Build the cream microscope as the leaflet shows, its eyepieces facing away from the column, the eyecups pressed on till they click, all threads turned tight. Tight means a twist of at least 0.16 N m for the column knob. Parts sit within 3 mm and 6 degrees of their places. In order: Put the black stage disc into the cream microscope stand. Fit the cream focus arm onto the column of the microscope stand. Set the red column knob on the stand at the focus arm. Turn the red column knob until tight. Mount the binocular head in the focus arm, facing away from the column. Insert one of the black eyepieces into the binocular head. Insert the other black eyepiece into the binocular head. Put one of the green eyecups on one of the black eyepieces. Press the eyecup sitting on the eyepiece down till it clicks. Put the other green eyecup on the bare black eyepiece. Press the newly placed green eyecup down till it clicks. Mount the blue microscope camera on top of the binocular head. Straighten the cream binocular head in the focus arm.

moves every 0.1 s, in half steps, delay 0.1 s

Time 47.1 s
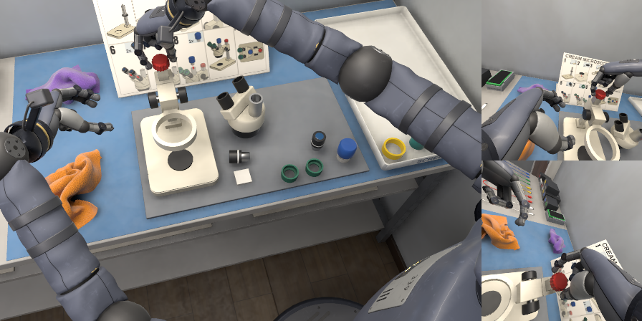C559 R461659404500600500408500540007t496532625i533562625m507545569r490542562l478541555e556635374 L435658369563567539553500415056t515488624i524418625m507418625r490460566l479461559e457669274

Rt513509500i492488497
Rt514509499i492489496
Rt515509499i492489496
Rt515511497i492489495
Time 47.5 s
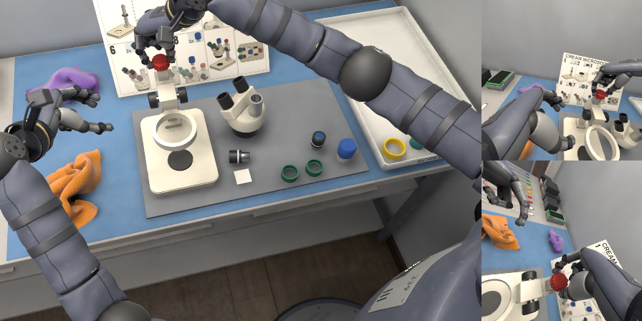C559 R460659404500600500408500540010t500529625i530563626m507545569r490542562l478541555e556635374 L435658369563567539553500415056t515488624i524418625m507418625r490460566l479461559e457669274

Rt514512497i491488495
Rt514514496i491488495
Rt513515495i493486495
Rt511516495i495485495
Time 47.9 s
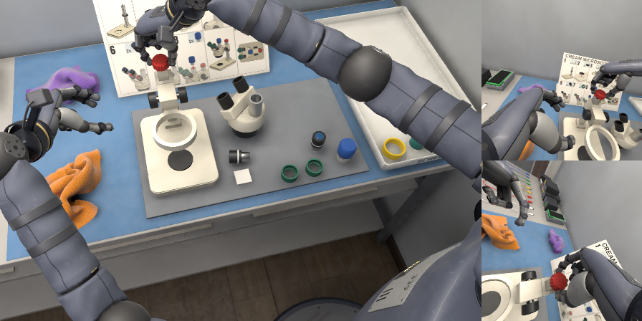C559 R460659404500600500408500540016t509525625i521568625m507545569r490542562l478541555e556635374 L435658369563567539553500415056t515488624i524418625m507418625r490460566l479461559e457669274

Rt509517495
Rt502499500i498502500
Rt500496500i500505500
Rt498496500i501504500
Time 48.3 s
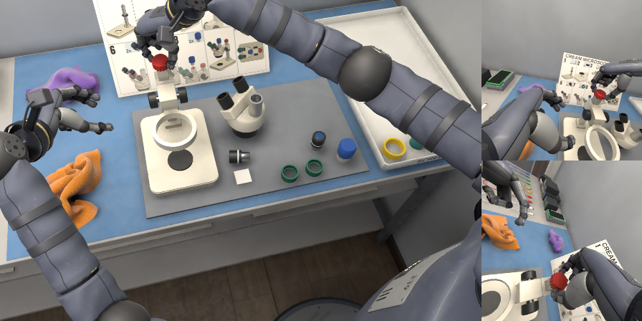C559 R461659404500600500408500540019t515523625i515570625m507545569r490542562l478541555e556635374 L435658369563567539553500415056t515488624i524418625m507418625r490460566l479461559e457669274

Rt493498500i506501500
R500500500t486503500i513497500
Rt482508500i516493500
Rt487510499i512491499
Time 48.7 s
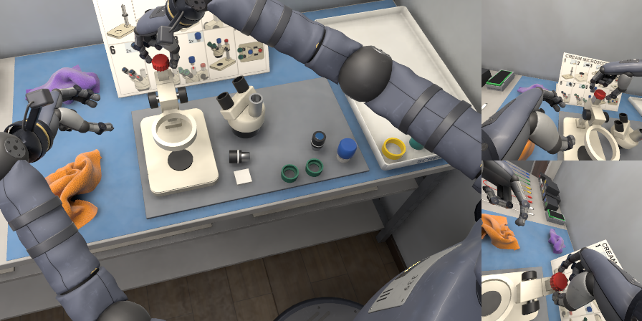C559 R461659404500600500408500540021t504522625i525571625m507545569r490542562l478541555e556635374 L435658369563567539553500415056t515488624i524418625m507418625r490460566l479461559e457669274

Rt497511499i504490499
Rt507513500i496488498
Rt512514499i492486496
Rt514510500i492488497
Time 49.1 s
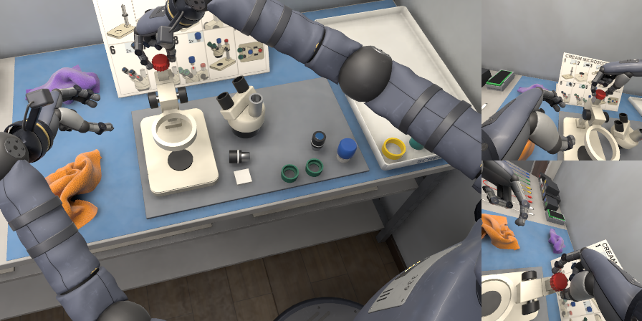C559 R461659404500600500408500540006t497532624i532562625m507545569r490542562l478541555e556635374 L435658369563567539553500415056t515488624i524418625m507418625r490460566l479461559e457669274

hold
Rt514509499i492489496
Rt514510498i492489495
Rt515511497i491489495
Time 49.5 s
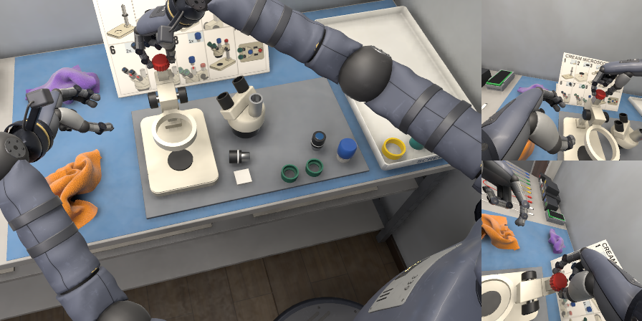C559 R460659404500600500408500540010t500529625i529564626m507545569r490542562l478541555e556635374 L435658369563567539553500415056t515488624i524418625m507418625r490460566l479461559e457669274

Rt515513496i491488495
Rt514514496i492487495
Rt513516495i494486495
hold
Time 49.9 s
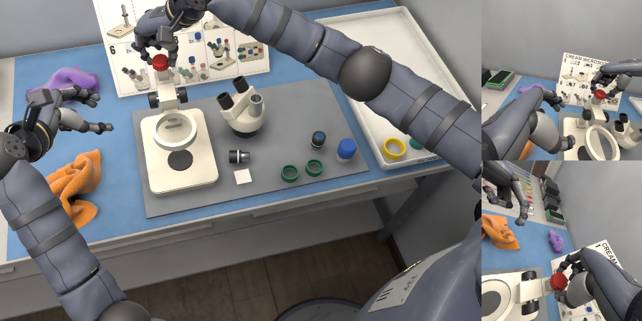C559 R460659404500600500408500540017t510525625i519568625m507545569r490542562l478541555e556635374 L435658369563567539553500415056t515488624i524418625m507418625r490460566l479461559e457669274

Rt503500499i497500500
Rt501497500i499503500
Rt500496500i500504500
Rt496498500i504503500
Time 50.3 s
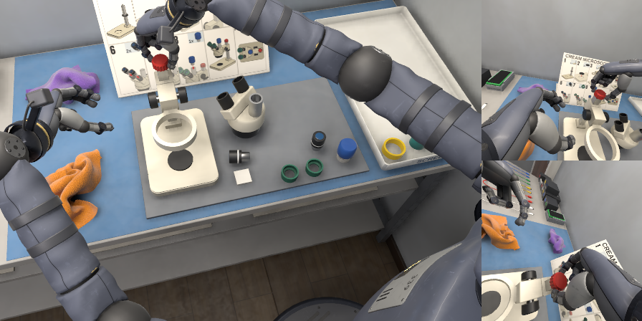C559 R461659404500600500408500540021t514522624i515571625m507545569r490542562l478541555e556635374 L435658369563567539553500415056t515488624i524418625m507418625r490460566l479461559e457669274

Rt489501500i511499500
Rt483506500i516494500
Rt484509500i515491500
Rt492510499i507491499
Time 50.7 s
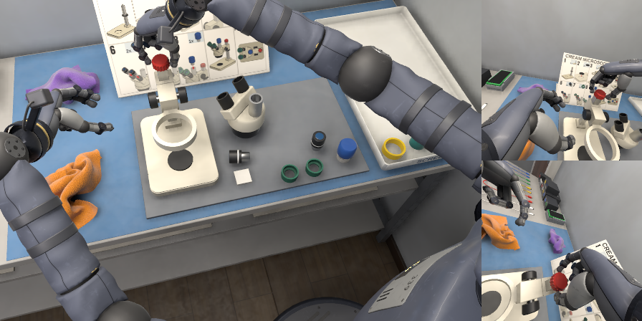C559 R461659404500600500408500540018t500524625i529569625m507545569r490542562l478541555e556635374 L435658369563567539553500415056t515488624i524418625m507418625r490460566l479461559e457669274

Rt503512499i498489498
Rt511514499i492486496
Rt512514499i492486496
Rt513509500i492489497
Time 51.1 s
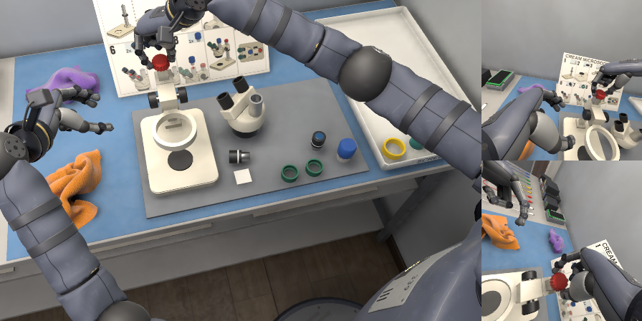C559 R461659404500600500408500540006t498532624i532562625m507545569r490542562l478541555e556635374 L435658369563567539553500415056t515488624i524418625m507418625r490460566l479461559e457669274

Rt513509500
Rt514509499i491489496
Rt515510497i492489495
Rt515512497i492488495
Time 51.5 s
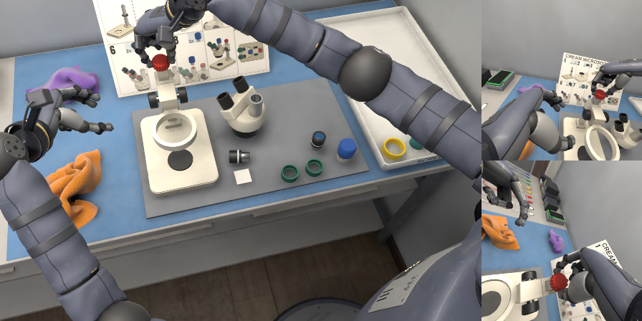C559 R460659404500600500408500540012t501528625i526565626m507545569r490542562l478541555e556635374 L435658369563567539553500415056t515488624i524418625m507418625r490460566l479461559e457669274

Rt515513496i492487495
Rt514515496
Rt513516495i495485495
Ri498485496
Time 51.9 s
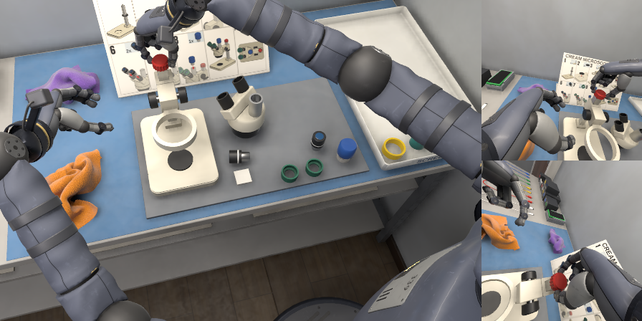C559 R460659404500600500408500540018t512524625i517569625m507545569r490542562l478541555e556635374 L435658369563567539553500415056t515488624i524418625m507418625r490460566l479461559e457669274

Rt502499500i498502500
Rt500496500i500505500
Rt497496500i502504500
Rt491499500i508501500
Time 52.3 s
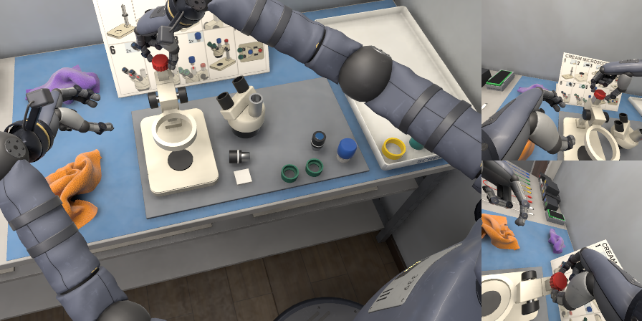C559 R461659404500600500408500540023t514521625i516573625m507545569r490542562l478541555e556635374 L435658369563567539553500415056t515488624i524418625m507418625r490460566l479461559e457669274

R500500500t485504500i514496500
Rt483508500i516492500
Rt489510499i511491499
Rt499511500i502490499
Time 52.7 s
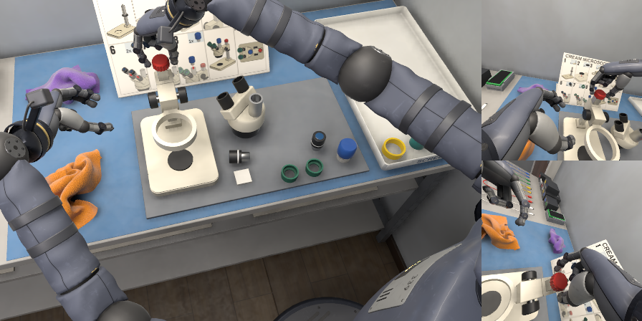C559 R461659404500600500408500540013t496527625i533566625m507545569r490542562l478541555e556635374 L435658369563567539553500415056t515488624i524418625m507418625r490460566l479461559e457669274

Rt508514499i494487497
Rt512515499i491485496
Rt513510500i492489497
Rt513509499
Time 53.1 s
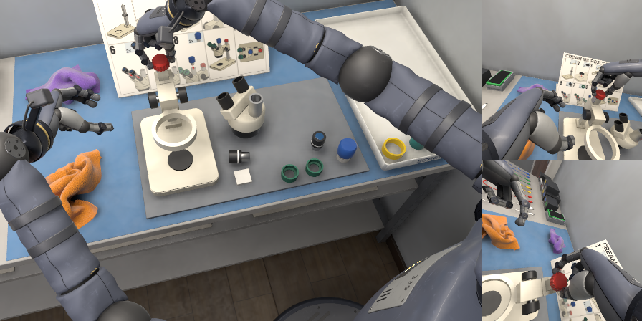C559 R461659404500600500408500540007t498532625i531562625m507545569r490542562l478541555e556635374 L435658369563567539553500415056t515488624i524418625m507418625r490460566l479461559e457669274

Rt514509499i493489496
Rt514511497i492489495
Rt515512497i492489495
Rt515513496i492488495
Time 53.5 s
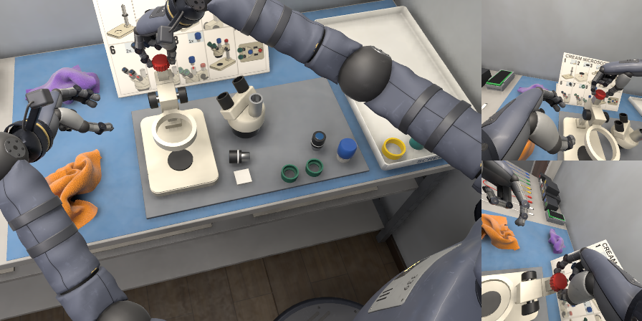C559 R460659404500600500408500540013t503527625i525566625m507545569r490542562l478541555e556635374 L435658369563567539553500415056t515488624i524418625m507418625r490460566l479461559e457669274

Rt514515496i493487496
Rt513516496i494486496
Ri496485496
Rt504500499i497501499
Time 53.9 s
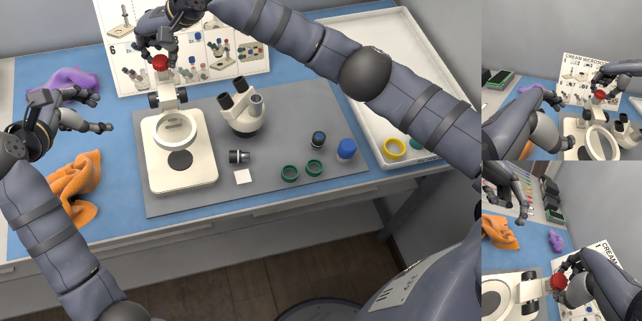C559 R460659404500600500408500540018t513524625i516569625m507545569r490542562l478541555e556635374 L435658369563567539553500415056t515488624i524418625m507418625r490460566l479461559e457669274

Rt501497499i499504500
Rt499496499i500504500
Rt494498500i505502500
Rt487502500i512498500
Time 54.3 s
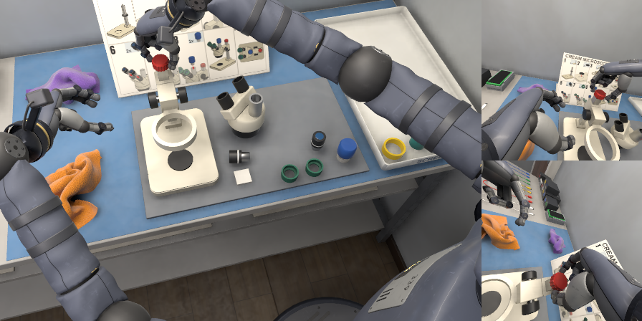C559 R460659404500600500408500540023t513520624i516573625m507545569r490542562l478541555e556635374 L435658369563567539553500415056t515488624i524418625m507418625r490460566l479461559e457669274

Rt483507500i516493500
Rt485509500i514491500
Rt495510500i506491499
Rt505513500i497488498
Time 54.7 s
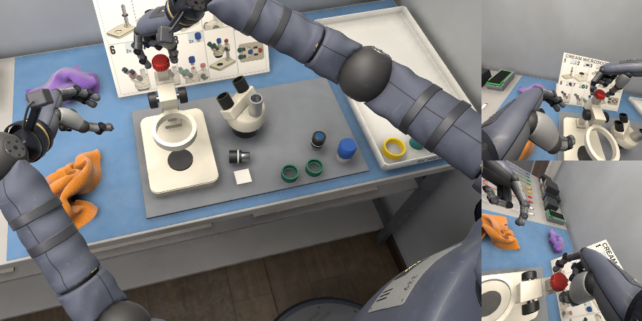C559 R460659404500600500408500540011t495529624i534564625m507545569r490542562l478541555e556635374 L435658369563567539553500415056t515488624i524418625m507418625r490460566l479461559e457669274

Rt512515499i492486496
Rt514510500i492488497
hold
Rt513509499i492489496
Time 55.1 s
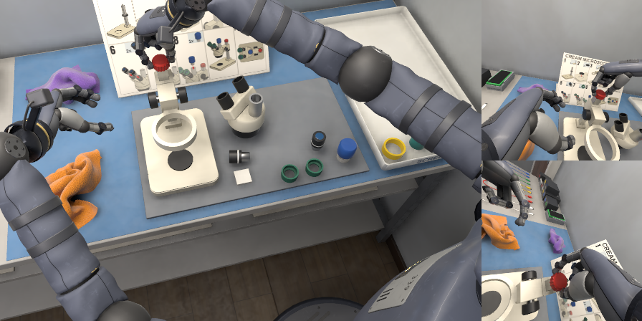C559 R461659404500600500408500540008t499531625i531562626m507545569r490542562l478541555e556635374 L435658369563567539553500415056t515488624i524418625m507418625r490460566l479461559e457669274

Rt514510498i492489495
Rt515511497i492489495
Rt515512496i492488495
Rt514514496i492487495
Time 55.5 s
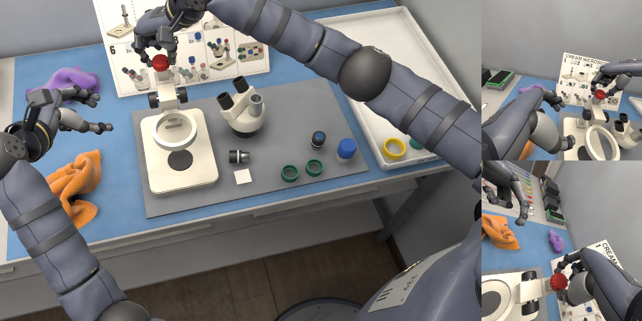C559 R460659404500600500408500540014t505526625i524566625m507545569r490542562l478541555e556635374 L435658369563567539553500415056t515488624i524418625m507418625r490460566l479461559e457669274

Rt513515496
Rt512517496i496485496
Rt505501500i496500500
Rt503498499i498503499
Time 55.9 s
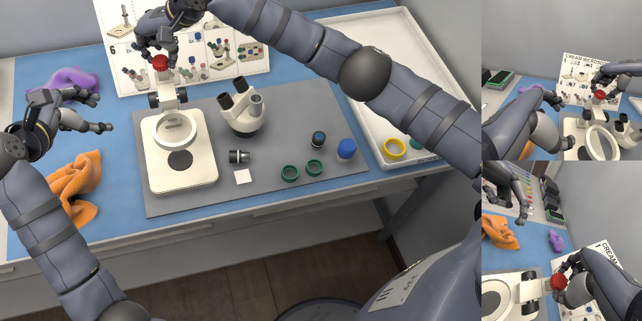C559 R461659404500600500408500540019t513524625i516570626m507545569r490542562l478541555e556635374 L435658369563567539553500415056t515488624i524418625m507418625r490460566l479461559e457669274

Rt501496499i499504499
Rt498498499i503503499
Rt490500500i509500500
Rt484505500i515495500
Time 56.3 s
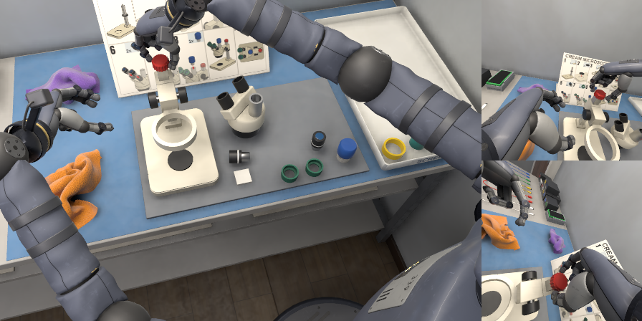C559 R460659404500600500408500540023t510521624i519573625m507545569r490542562l478541555e556635374 L435658369563567539553500415056t515488624i524418625m507418625r490460566l479461559e457669274

Rt484509500i516491500
Rt490510500i509491500
Rt501512500i500489499
Rt510514499i493486497
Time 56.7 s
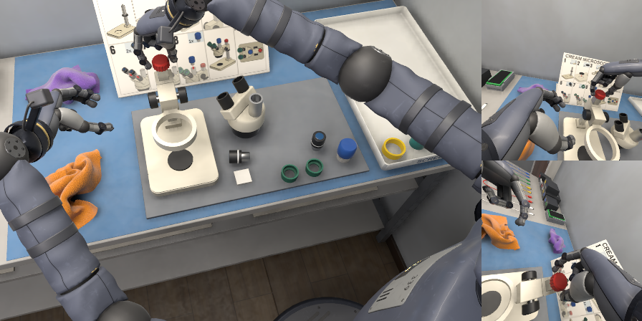C559 R460659404500600500408500540008t495531624i533562625m507545569r490542562l478541555e556635374 L435658369563567539553500415056t515488624i524418625m507418625r490460566l479461559e457669274

Rt512515499i491486496
Rt514509500i493489497
Ri493489497
Rt515509499i493490496
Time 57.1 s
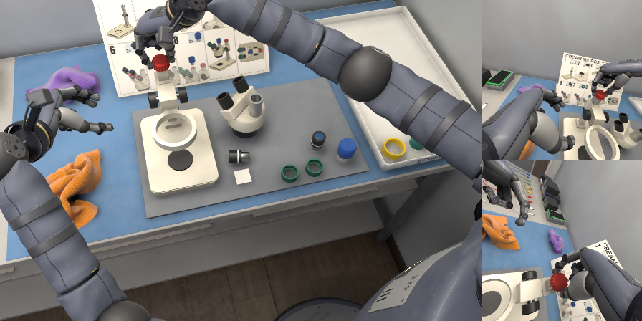C559 R461659404500600500408500540008t499531625i531562625m507545569r490542562l478541555e556635374 L435658369563567539553500415056t515488624i524418625m507418625r490460566l479461559e457669274

Rt514510497i491489495
Rt515511497i491489495
Rt515513496i492488495
Rt514515496i493487496
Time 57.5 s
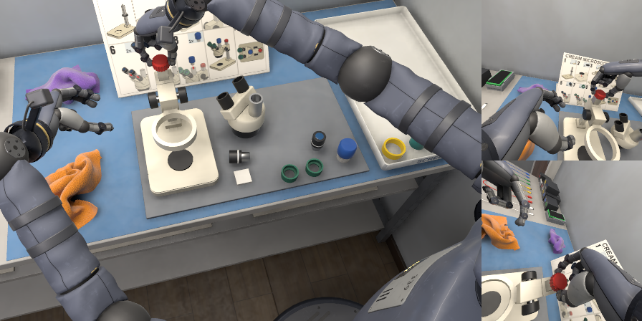C559 R460659404500600500408500540015t506526625i522567625m507545569r490542562l478541555e556635374 L435658369563567539553500415056t515488624i524418625m507418625r490460566l479461559e457669274

Rt513516495
Ri497485496
Rt503499499i498502499
Rt500496500i499504500
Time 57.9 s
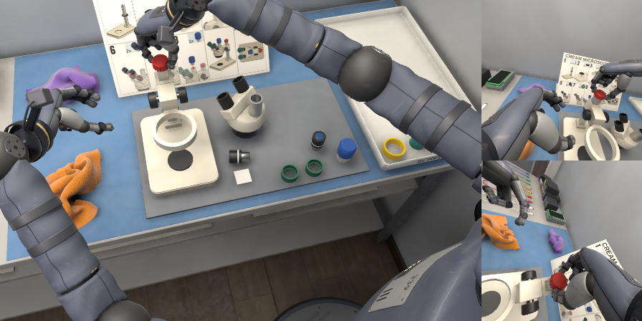C559 R460659404500600500408500540019t514523625i515569625m507545569r490542562l478541555e556635374 L435658369563567539553500415056t515488624i524418625m507418625r490460566l479461559e457669274

Rt499497500i501504500
Rt493499500i506502500
Rt486503500i513497500
Rt483507500i517493500
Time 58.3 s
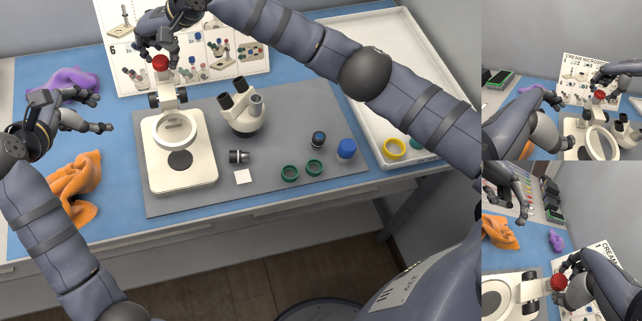C559 R460659404500600500408500540022t507521625i522572625m507545569r490542562l478541555e556635374 L435658369563567539553500415056t515488624i524418625m507418625r490460566l479461559e457669274

Rt487510500i512491500
Rt497511499i504490499
Rt506514499i495487497
Rt512515499i492485496
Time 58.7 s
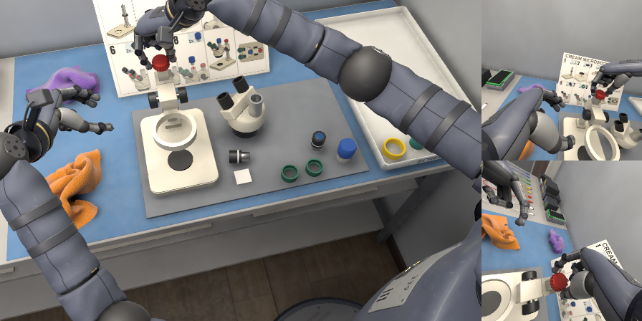C559 R461659404500600500408500540006t496532624i533561625m507545569r490542562l478541555e556635374 L435658369563567539553500415056t515488624i524418625m507418625r490460566l479461559e457669274

R500500500t514509500i493489497
Ri493490497
Rt514509499i492490496
Rt514510498i492489495
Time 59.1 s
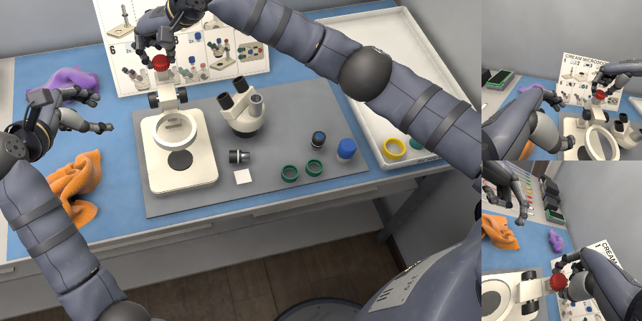C559 R461659404500600500408500540009t500530625i530563625m507545569r490542562l478541555e556635374 L435658369563567539553500415056t515488624i524418625m507418625r490460566l479461559e457669274

Rt514511497i491489495
Rt514512496i491488495
Rt514514496i492488496
Rt513515496i494486496
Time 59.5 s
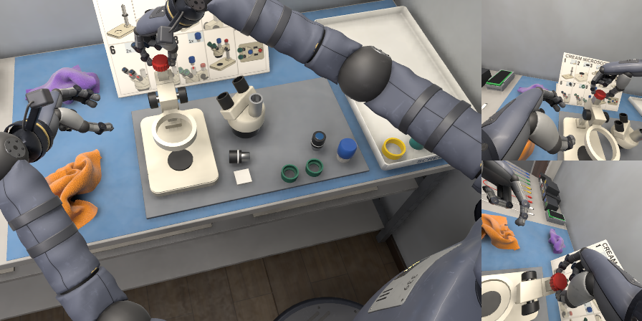C559 R460659404500600500408500540016t508525625i521567625m507545569r490542562l478541555e556635374 L435658369563567539553500415056t515488624i524418625m507418625r490460566l479461559e457669274

Rt511517496i496486496
Rt504500499i497501499
Rt502497499i499504499
Rt500496499i500504500
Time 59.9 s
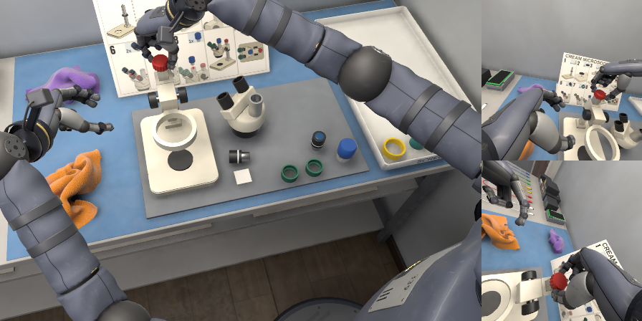C559 R460659404500600500408500540020t514523624i515571625m507545569r490542562l478541555e556635374 L435658369563567539553500415056t515488624i524418625m507418625r490460566l479461559e457669274

Rt496498500i504503500
Rt489501500i511499500
Rt484506500i516494500
Rt484509500i515491500
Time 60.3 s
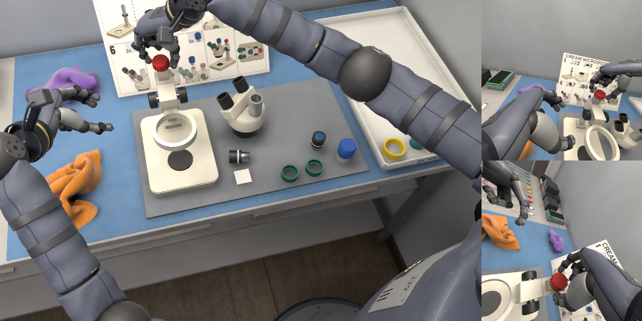C559 R460659404500600500408500540020t504522624i526571625m507545569r490542562l478541555e556635374 L435658369563567539553500415056t515488624i524418625m507418625r490460566l479461559e457669274

Rt492510500i507491500
Rt503512500i498489499
Rt511515499i492486496
Rt512515499i492486496
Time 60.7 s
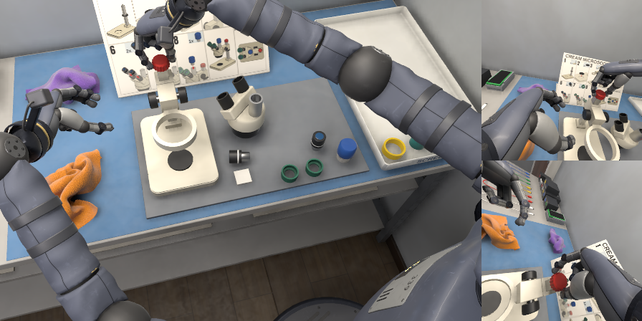C559 R461659404500600500408500540006t497532624i532561625m507545569r490542562l478541555e556635374 L435658369563567539553500415056t515488624i524418625m507418625r490460566l479461559e457669274

Rt514509500i493489497
Rt514509499i492489496
Rt515509498i492489495
Rt514511497i491489495
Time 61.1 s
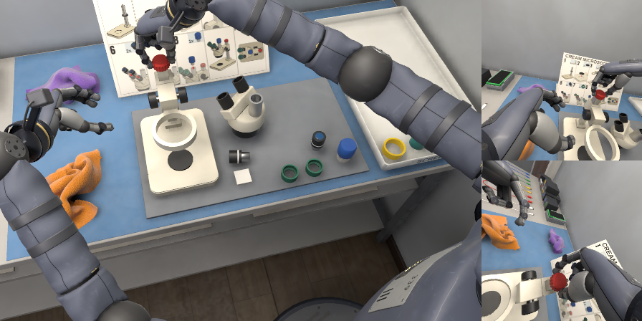C559 R460659404500600500408500540010t501529625i529564626m507545569r490542562l478541555e556635374 L435658369563567539553500415056t515488624i524418625m507418625r490460566l479461559e457669274

Rt514512497i491488495
Rt514513496i492488495
Rt514515495i494487495
Ri496486495
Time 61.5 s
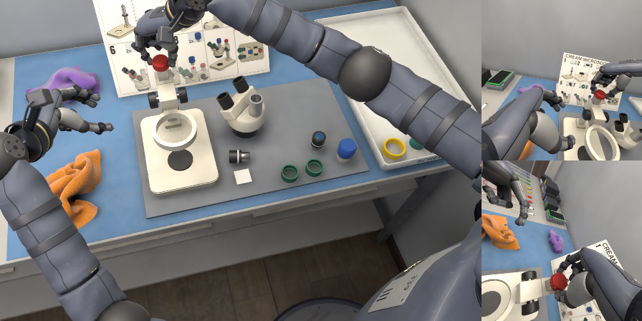C559 R460659404500600500408500540017t510525625i519568625m507545569r490542562l478541555e556635374 L435658369563567539553500415056t515488624i524418625m507418625r490460566l479461559e457669274

hold
Rt502498500i498502500
Rt500496500i499505500
Rt498496500i501504500
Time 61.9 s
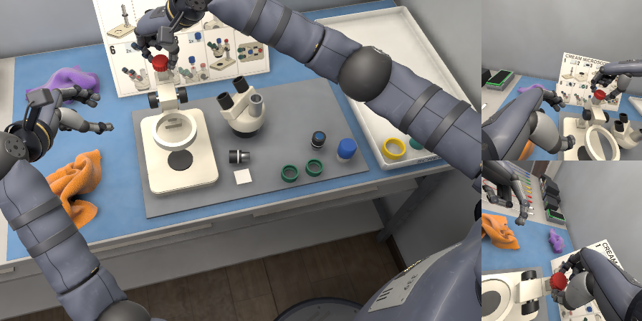C559 R460659404500600500408500540021t514522624i515571625m507545569r490542562l478541555e556635374 L435658369563567539553500415056t515488624i524418625m507418625r490460566l479461559e457669274

Rt492499500i508501500
Rt485504500i514496500
Rt483508500i516492500
Rt489510500i511491500
